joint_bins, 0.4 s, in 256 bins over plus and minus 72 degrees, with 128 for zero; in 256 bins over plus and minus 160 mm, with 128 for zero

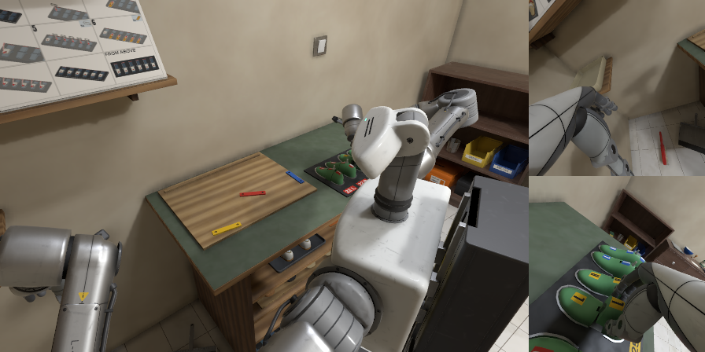R joints 99 126 -122 127 61 -90 133, 307 -702 77, 3 0 -100, -36 -93 -1, 34, tips 14 25 134, 25 75 136, 7 74 135, -11 46 61. L joints 28 79 8 129 78 -97 44, 521 428 250, 0 0 -100, -100 0 0, 104, tips 9 10 133, 25 -112 135, 7 -113 135, -11 -113 131. Torso joints 588. Base. Camera -2 511 761, 46 -69 -56, -84 -54 -3

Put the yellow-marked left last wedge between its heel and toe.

124 124 122 127 125 135 134 46 128 128 128 128 128 128 128 128 128 128 128 128 128 128 128 128 128 128 128 255 128 128 128 128 128 128 128 128 128 128 128 128 128 128 128 128
